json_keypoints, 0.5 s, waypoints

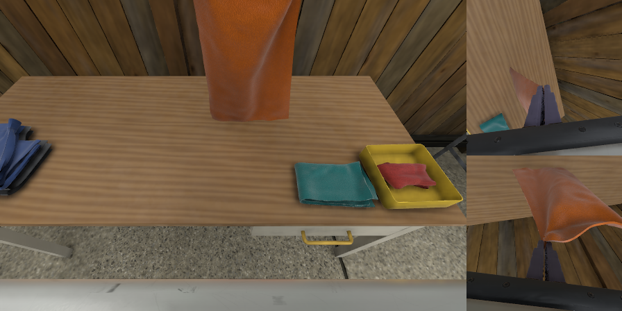R 638 -143 1268, 66 19 -73, 8 94 32, 4. L 632 97 1269, 54 -18 -82, 82 -10 56, 3. Base. Head 0 55. Camera 143 0 1351, 58 0 -81, 0 -100 0
{"right": {"points": [558.8, -165.6, 1356.0, 636.7, -154.2, 1264.6, 638.6, -131.1, 1272.4]}, "left": {"points": [567.2, 118.8, 1368.2, 641.1, 96.0, 1275.8, 622.4, 98.3, 1263.0]}, "base": [0.0, 0.0, 0.000], "head": [0.001, 0.952]}

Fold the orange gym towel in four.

{"right": {"points": [587.9, -126.3, 1345.1, 662.9, -113.6, 1251.6, 666.8, -92.9, 1260.3]}, "left": {"points": [599.5, 166.3, 1356.3, 672.1, 141.9, 1263.2, 654.3, 147.5, 1250.6]}, "base": [-0.1, 0.0, 0.000]}
